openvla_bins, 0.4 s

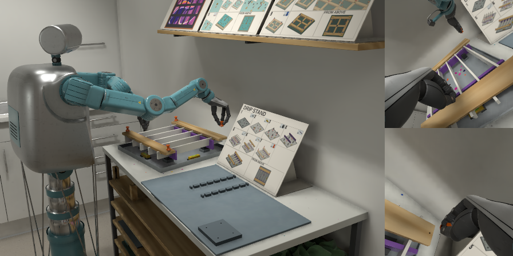R 141 -29 1933, 12 97 23, 93 -19 33, 2, tips 15 35 124, 21 50 126, 4 54 125. L -228 -8 1904, 2 96 28, -75 21 -63, 0, tips 14 -43 123, 21 -50 125, 5 -49 125. Base. Camera 687, -2 -96 -28

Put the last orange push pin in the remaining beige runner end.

128 151 135 128 128 128 0 128 128 128 128 128 128 128 128 128 128 128 128 128 128 128 0 128 128 128 128 128 128 128 128 128 128 128 128
